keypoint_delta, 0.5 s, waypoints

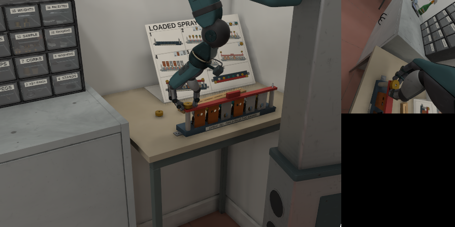R 41 446 1033, 18 95 25, -98 17 6, 23, tips 15 25 125, 24 64 126, 6 62 126. Base. Camera 551, -1 42 91, 100 2 0

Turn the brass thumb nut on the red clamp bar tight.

R503499506483505488520498489t502525492i497484495m499490494 B500500500
